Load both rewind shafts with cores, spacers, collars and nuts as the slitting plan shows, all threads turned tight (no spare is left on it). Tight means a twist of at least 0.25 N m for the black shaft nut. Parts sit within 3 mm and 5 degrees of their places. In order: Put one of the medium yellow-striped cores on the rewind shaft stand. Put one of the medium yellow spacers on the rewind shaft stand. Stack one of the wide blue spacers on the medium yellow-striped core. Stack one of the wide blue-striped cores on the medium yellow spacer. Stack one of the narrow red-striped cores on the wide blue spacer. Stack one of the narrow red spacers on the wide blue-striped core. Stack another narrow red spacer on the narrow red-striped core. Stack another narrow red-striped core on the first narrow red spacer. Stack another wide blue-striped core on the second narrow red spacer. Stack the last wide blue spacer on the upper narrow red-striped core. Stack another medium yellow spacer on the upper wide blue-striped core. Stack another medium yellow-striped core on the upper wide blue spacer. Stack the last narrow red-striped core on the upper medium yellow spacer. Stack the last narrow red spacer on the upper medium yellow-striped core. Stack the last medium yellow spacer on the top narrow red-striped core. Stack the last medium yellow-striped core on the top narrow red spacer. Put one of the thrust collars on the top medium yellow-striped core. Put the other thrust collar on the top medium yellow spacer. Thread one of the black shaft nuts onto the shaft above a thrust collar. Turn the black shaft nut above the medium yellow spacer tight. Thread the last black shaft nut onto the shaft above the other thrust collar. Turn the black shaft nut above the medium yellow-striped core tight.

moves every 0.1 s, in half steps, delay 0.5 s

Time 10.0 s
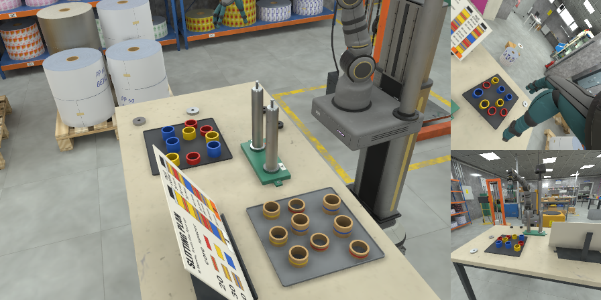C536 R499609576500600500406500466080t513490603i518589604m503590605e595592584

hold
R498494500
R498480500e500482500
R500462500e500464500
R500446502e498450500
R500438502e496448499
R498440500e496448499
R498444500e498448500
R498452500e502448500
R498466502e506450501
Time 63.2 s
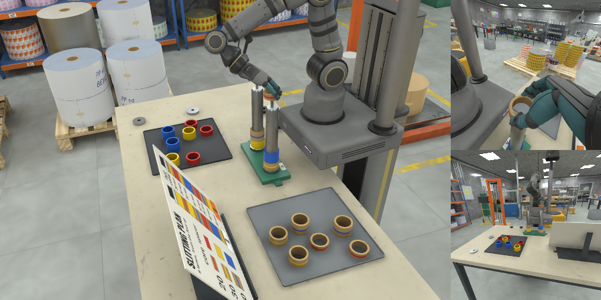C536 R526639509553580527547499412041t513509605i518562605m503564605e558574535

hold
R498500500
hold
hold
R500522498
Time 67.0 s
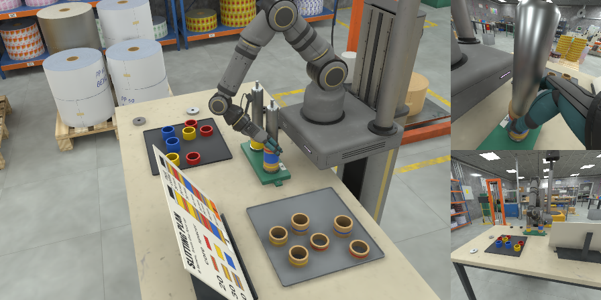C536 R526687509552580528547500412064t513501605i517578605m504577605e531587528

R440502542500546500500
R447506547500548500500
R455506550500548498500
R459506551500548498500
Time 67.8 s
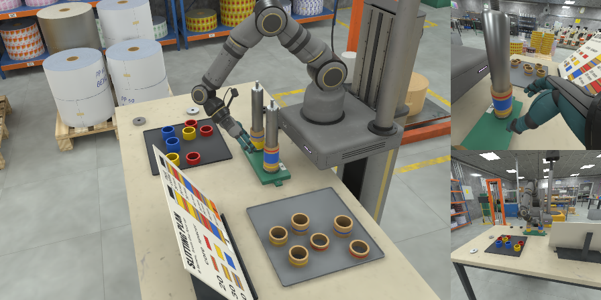C536 R508686514560580508514500401064t513501605i517578605m504577605e526592533

R473506549500548498500
R475506551500546498500
R477506551500546498500
R479506550500546500500
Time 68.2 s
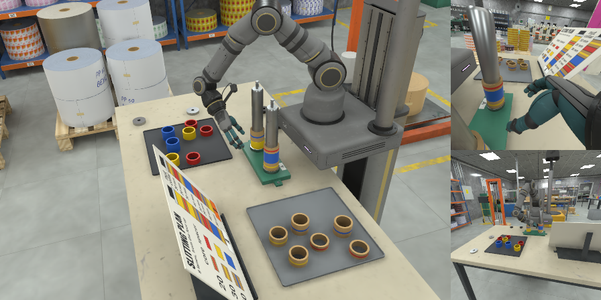C536 R501687522561579491486500401064t513501605i517578605m504577605e524593539

R479508550500548500500
R479508550498548500500
R479508550498548500500
R481508552500548500500
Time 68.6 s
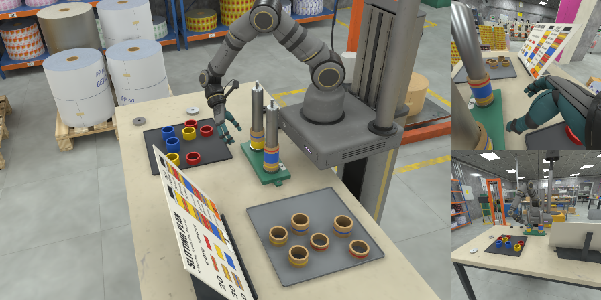C536 R497688530557578474458500409064t513501605i517578605m504577605e524593545

R481506552500546500500
R481506552500546500500
R479508552498548500500e504502517
R479508554498548500500
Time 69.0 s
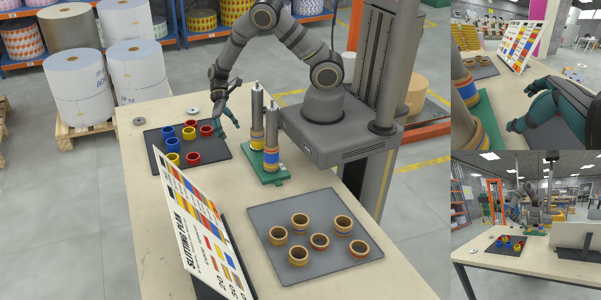C536 R493690538547578459434500425064t513501605i517578605m504577605e525593550

R481508554498548498500
R481508554498548498500
R481508554500546500500
R481508554500546500500
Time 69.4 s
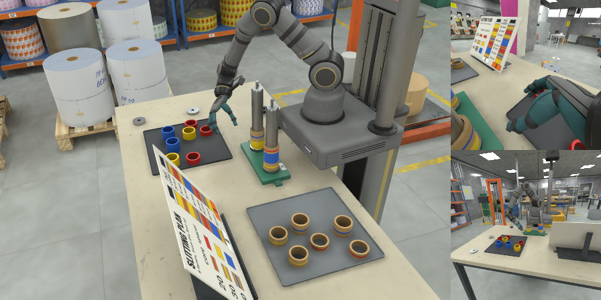C536 R489691546534578447416500446064t513501605i517578605m504577605e527593555

R481506554500548500500
R481506552498548500500
R481506554500548500500
R481506552500548500500
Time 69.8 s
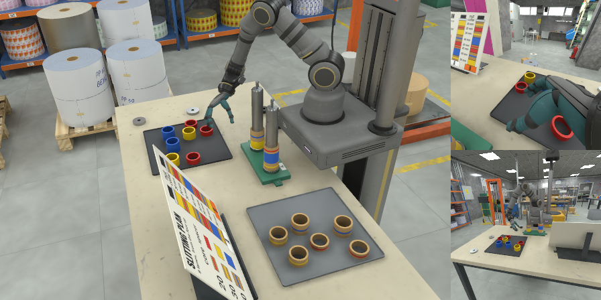C536 R485692555518577438404500472064t513501605i517578605m504577605e527594558

R481506552500548500500
R481506552498548502500
R481508550498546502500
R482514546500544500500
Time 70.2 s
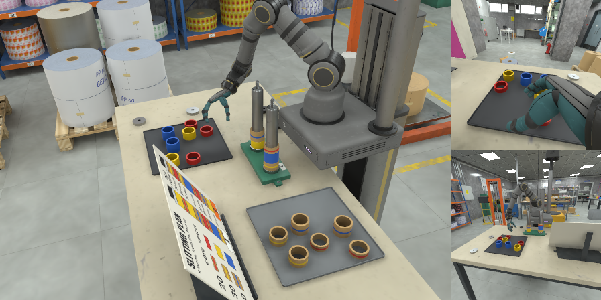C536 R481693565500576435400500500064t513501605i517578605m504577605e529594561

R481518538500540500500
R481524524500532500500
R485526510500522500500
hold
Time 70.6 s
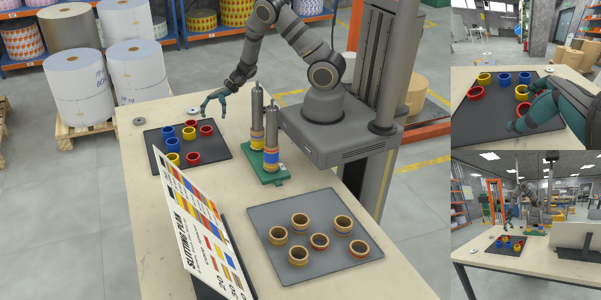C536 R478695574482576437404500528064t513501605i517578605m504577605e530594562

R494510497
hold
R498500500
hold
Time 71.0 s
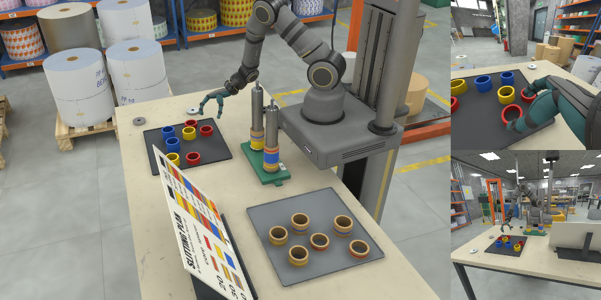C536 R474698580468575442413500549064t513501605i517578605m504577605e529595564

R498502500
R495516491
R490532483
R485544476
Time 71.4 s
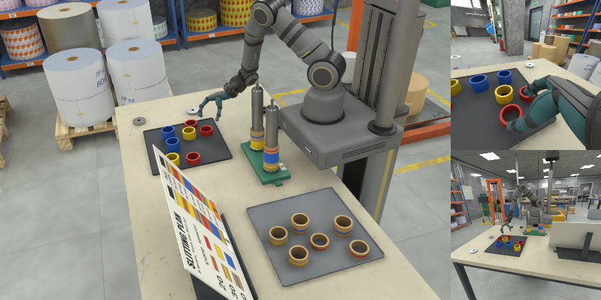C536 R473700580467575444414500551064t513501605i517578605m504577605e528596564

R485548476t500502500i500498500m500497500
R487542480t500504500i500496500m500495500
R490532485t500504500i500496500
R493518491t500504500i500496500m500495500
R497508496t500504500i500496500m500495500
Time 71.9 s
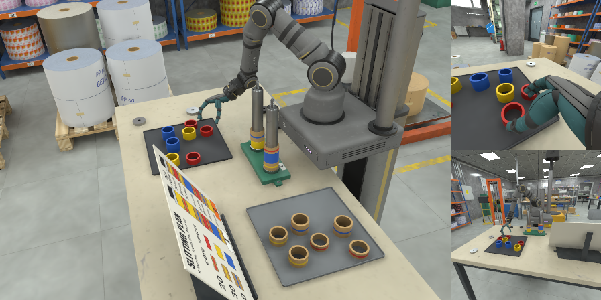C536 R472703578467575443414500551064t513501605i517578605m504577605e527598564

Rt500504500i500496500m500495500
Rt500504500i500496500m500495500
Rt500504500i500496500m500495500
Rt500504500i500495500m500495500
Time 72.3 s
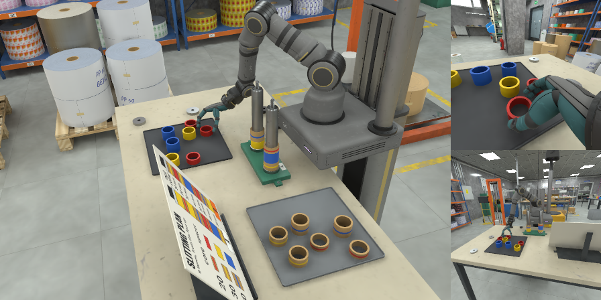C536 R470710575467575443414500551057t513504605i517574605m504573605e522603564

Rt500499500i500495500m499500500
Ri500495500
Rt499500500i501500500m500499500
Rt500510499i500496499m500496499
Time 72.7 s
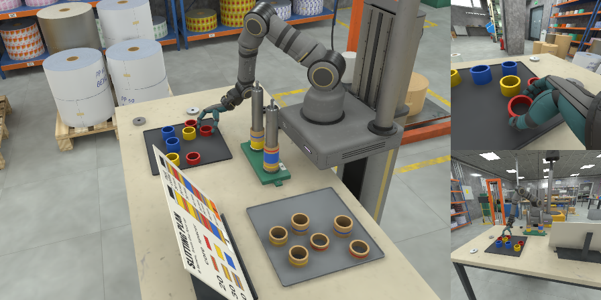C536 R470711575467575444414500551048t513508605i517570605m504568605e522604564

Rt501518498i500492499m500494499
Rt502523497i500487498m500492498
hold
R500500498t501522496i500486497m501490498
Ri499486497
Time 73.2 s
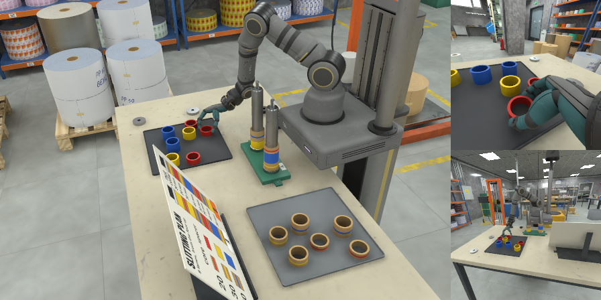C536 R470711575467576444414500551047t513506605i517565606m503567605e522604564

hold
hold
R502470498500498500500
R507438495500494500500
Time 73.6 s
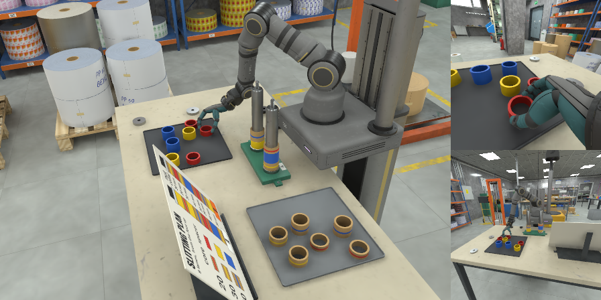C536 R470711575467576444414500551043t513510605i518565605m503566605e522604564

R520404487500482500500
R533388478500470500500
R544384470500458500500
R551386464500454500500
R554390461498450500500
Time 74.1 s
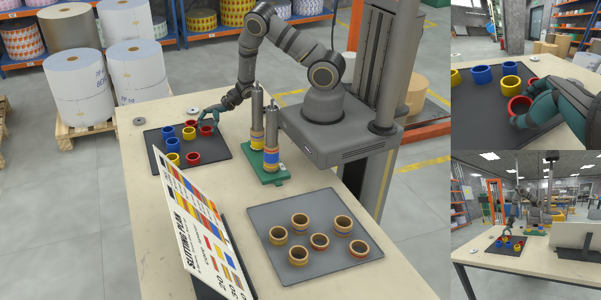C536 R470710575467575443414500551043t513509604i518565605m504565605e522603564

R556392459498450500500
R558392457498450498500
R560390456500450498500
R562388456500450498500
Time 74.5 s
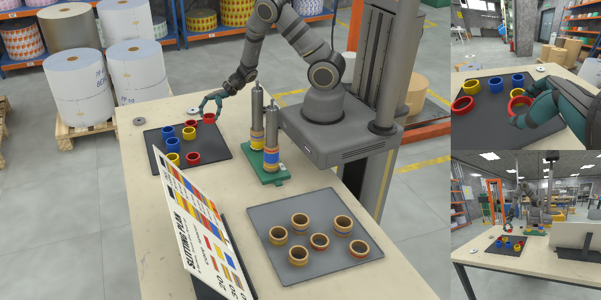C536 R475692571475576440408500538043t513509604i518564605m504565605e532590559

R564386456498450500500
R565386454498450498500
R567390452498450498500
R569402449500448498500
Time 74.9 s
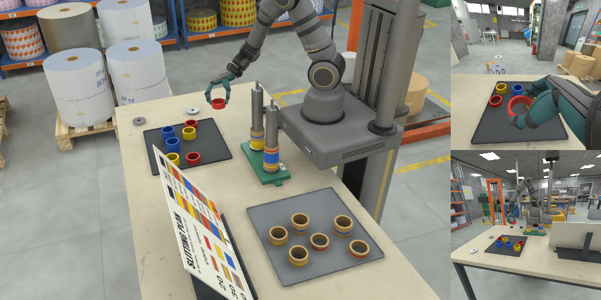C536 R485673564493576435401499511043t513509604i517564605m504565605e545580554

R570420445498450498500t502522497m500491498
R568444443498452498500
R562468444498456498500
R549488454498464500500
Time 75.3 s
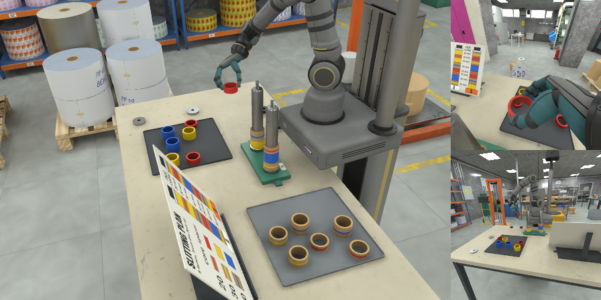C536 R496654557511576436402499482043t513509604i517564605m504565605e559574547

R533500466498474500500
R519504482
R507502491500492498500
R500500498
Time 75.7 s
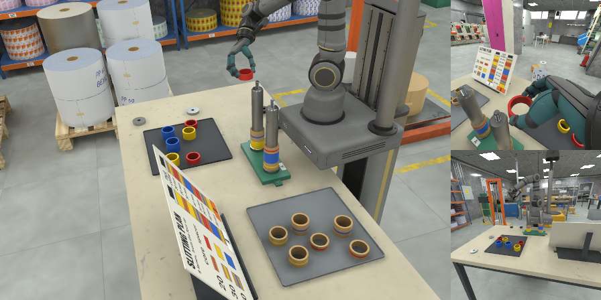C536 R509640547529576442411500455043t514509605i517564605m504565605e571573543

hold
hold
hold
hold
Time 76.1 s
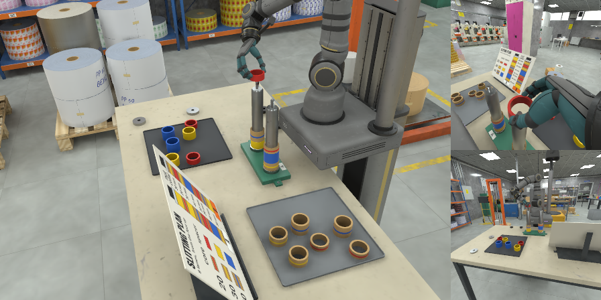C536 R516638541539576447420500440043t514509605i517564605m504565605e575573541

R496500499
hold
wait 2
R498522500
R498544500
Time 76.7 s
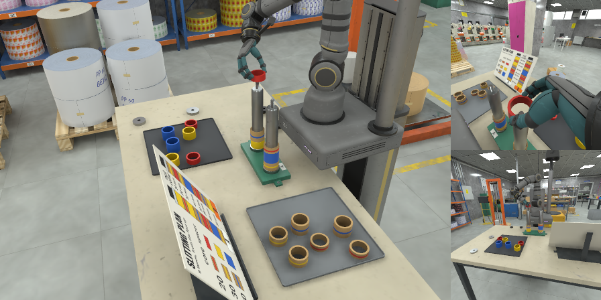C536 R517639541540576448421500439043t514509605i517564605m504565605e575573541

R498560500
R498566500
R498576500
R498590500
R498604500
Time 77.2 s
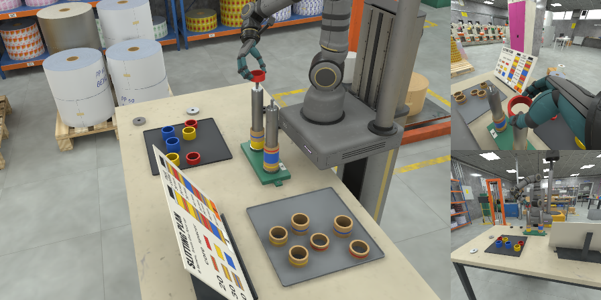C536 R516639541540576448421500439043t514509605i517564605m504565605e574573541

R498614500
R498616500t500523496
R498610500
R500596500
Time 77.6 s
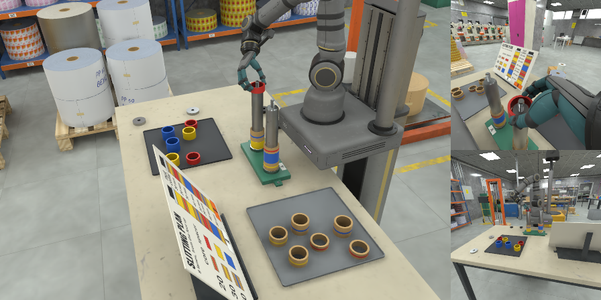C536 R516651541540575448421500439043t514509605i517564605m504565605e567573543

R500578500
R500556500
R498538502500502502500t500517498i500490499m500494499
R498520502t500506500i500497500m500498500
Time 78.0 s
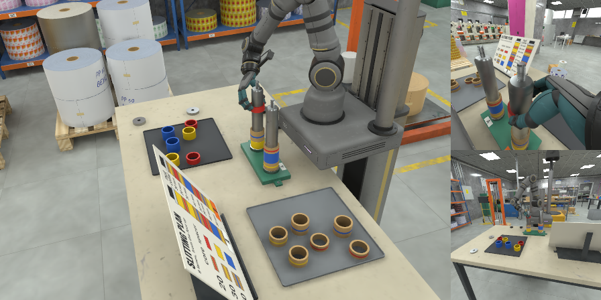C536 R516669541541575448421500439043t514509605i517564605m504565605e552576548

Rt500499500i500501500m500501500
Rt500499500i500501500m500501500
Rt500499500i500502500m500502500
Rt500498500i500502500m500502500
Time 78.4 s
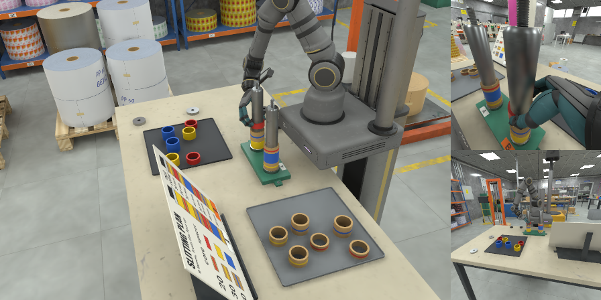C536 R516684540541575448421500439043t513509605i517564605m504565605e540583553

Rt500495500i500507500m500507500
Rt499491500i500511500m500511500
Rt499495500
hold
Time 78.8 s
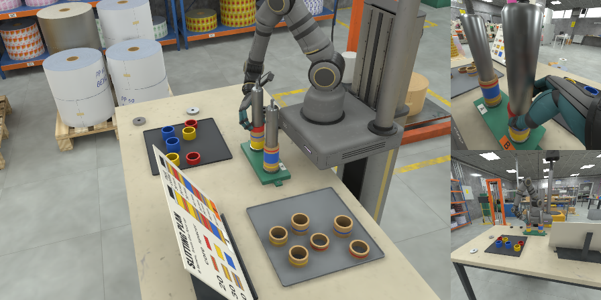C536 R516687541539575447420499439047t514507605i518566605m504566606e538584554

hold
Rt500501500
hold
hold
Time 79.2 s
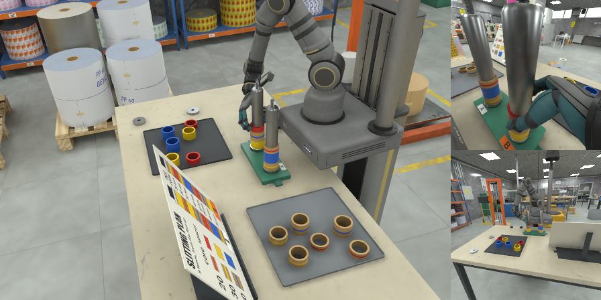C536 R516687541539575447420500439061t513501605i518574606m503574606e538584554

R481496520
R460492539500504500500
R432494543500516498500
R415502531500530498500
R405510514498540498500
R405514501498546500500
R406518493498548500500
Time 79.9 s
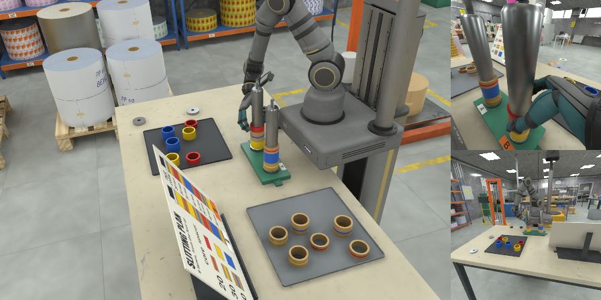C536 R516686541539575447420499439065t513500605i518578605m503578606e538584554

R405518487498548500500
R405522485498548500500
R403522483498548502500
R404524481498550502500
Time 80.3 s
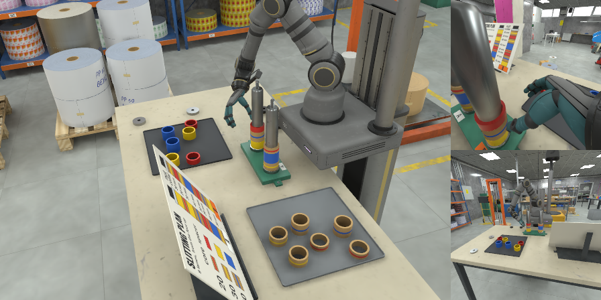C536 R502686547533575442413500451065t513500605i518578605m503578606e534587556

R404524479500548500500
R408530476498546500500
R419534475500540500500
R441536476500530500500
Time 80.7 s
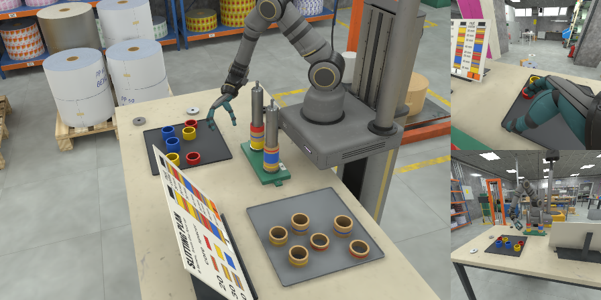C536 R486689545516574434403500476065t513501605i518578605m503578606e531590556

R464534479
R484524484500508502500
hold
hold
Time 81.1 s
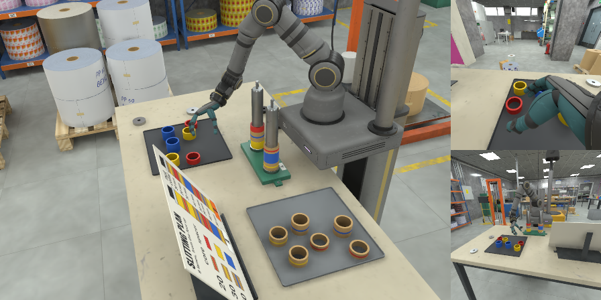C536 R468694542498573432400500504065t513501605i518578605m503578606e527593554

hold
hold
hold
hold
